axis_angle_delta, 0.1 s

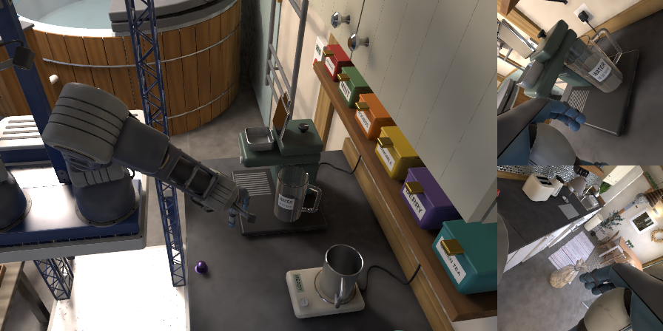R 517 83 1471, 0 0 -100, 100 0 0, 81, tips 13 -10 103, 18 89 104, 3 90 105, -11 90 102. L 270 468 1057, 0 0 -100, 86 -51 0, 54, tips 13 -6 104, 20 -73 105, 5 -73 105, -9 -34 55. Camera 936 361 1851, -72 14 -68, 15 99 4

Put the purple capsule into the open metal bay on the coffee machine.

right position: 0.0 0.0 0.0; rotation: 0.40 -0.87 0.29 0.1
left position: 0.9 -2.3 -1.9; rotation: 0.00 0.01 1.00 9.0; gripper: 5.4; thumb: 0.0 0.0 0.0; index: 0.0 0.0 0.0; middle: 0.0 0.0 0.0; ring: 0.0 0.0 0.0
